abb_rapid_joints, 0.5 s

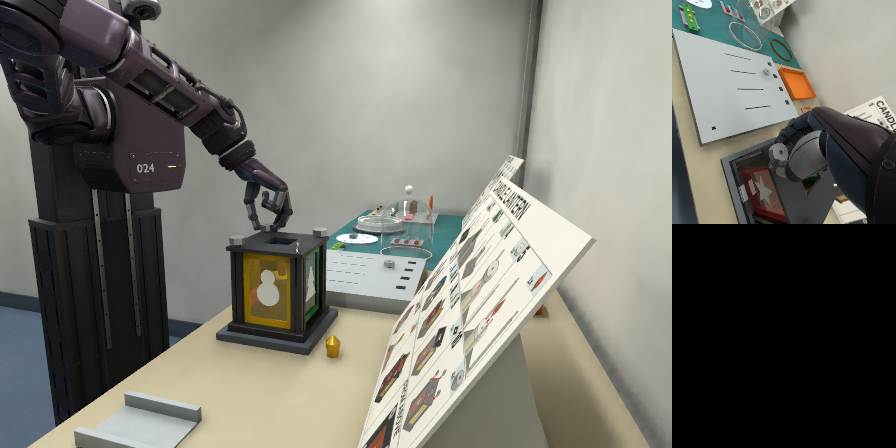R joints 116 31 -121 129 63 -44 63, 413 -1 135, -1 -7 -100, 68 73 -6, 18, tips 12 24 104, 20 55 105, 5 54 105, -8 34 48, -18 34 44. Torso joints 641. Base. Camera 900 -563 287, -51 84 -20, 85 52 2
MoveAbsJ [116.3,31.2,-121.2,128.6,63.1,-44.2,62.6], vmax, fine, tool0;
g_MoveTo 17.8;
Set_thumb [12.1,23.8,104.0];
Set_index [19.8,54.6,105.1];
Set_middle [5.2,54.0,105.4];
Set_ring [-8.1,34.3,48.0];
Set_little [-18.0,33.7,43.7];
Set_torso [641.3];
Set_base [0.0,0.0,0.0];

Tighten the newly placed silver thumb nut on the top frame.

MoveAbsJ [123.6,6.2,-124.4,126.2,73.4,-75.1,134.4], vmax, fine, tool0;
g_MoveTo 3.2;
Set_thumb [14.8,37.5,100.1];
Set_index [19.1,47.3,103.2];
Set_middle [5.0,47.1,102.8];
Set_ring [-8.2,34.0,48.3];
Set_little [-17.7,33.8,43.6];
Set_base [-0.1,0.1,0.0];
